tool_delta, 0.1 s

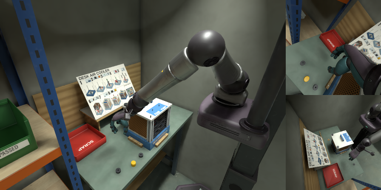R -114 537 626, 1 100 0, -95 1 32, 36, tips 15 21 124, 24 73 125, 6 73 125, -10 40 66, -22 39 59. Base. Camera 735, 0 46 89, 100 -1 0

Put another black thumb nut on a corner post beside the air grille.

R558489563499500458501t500499500i500500500m500500500r500500500l500500500
